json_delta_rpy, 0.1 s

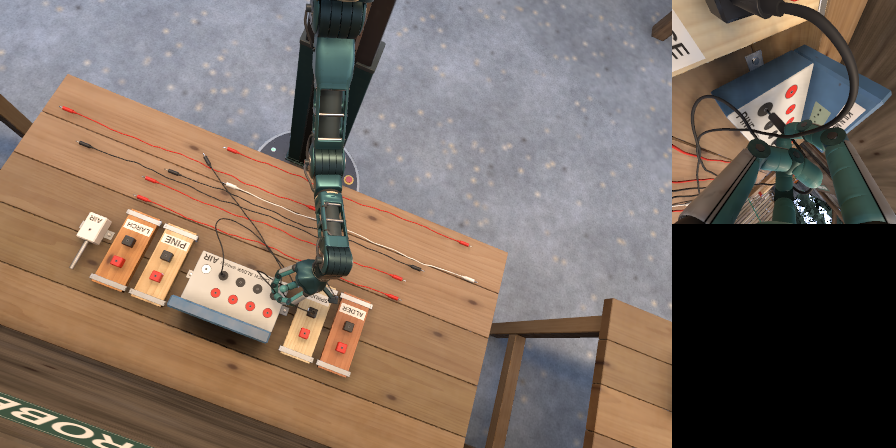R 610 97 99, 53 -56 -64, 47 -44 77, 15, tips 0 29 106, 8 5 150, -8 4 150. Base. Camera 728 119 1194, -31 5 -95, -34 93 16

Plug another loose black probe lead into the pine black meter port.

{"arm": {"position": {"x": 0.1, "y": 0.0, "z": -2.6}, "grip": 0.00}}
